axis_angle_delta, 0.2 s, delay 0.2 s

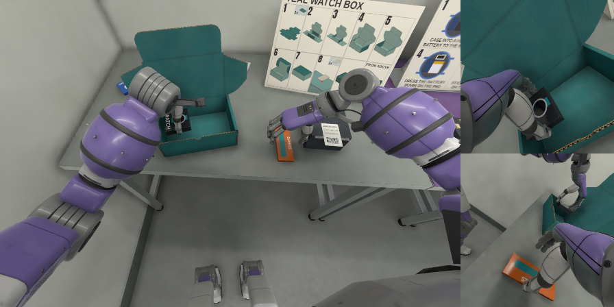R 407 -211 908, 0 3 -100, 14 99 3, 72, tips 15 3 125, 21 90 125, 4 90 126, -12 91 122. L 494 113 941, -1 7 -100, -100 -10 0, 70, tips 16 -4 125, 21 -89 125, 4 -89 125, -12 -89 122. Base. Head -6 60. Camera 103 -7 1388, 50 -5 -87, -10 -99 0

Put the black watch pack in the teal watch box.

right position: 0.1 0.0 -2.7; rotation: -0.52 -0.85 -0.09 0.1; gripper: 7.2; thumb: 0.0 0.0 0.0; index: 0.0 0.0 0.0; middle: 0.0 -0.1 0.0; ring: 0.0 0.0 0.0
left position: 0.4 -0.2 -4.9; rotation: -0.59 -0.67 -0.45 0.2; gripper: 5.6; thumb: 0.0 -1.8 0.0; index: 0.0 1.1 0.0; middle: 0.0 0.5 0.0; ring: 0.0 0.2 0.0
base: 0.0 0.0 0.0
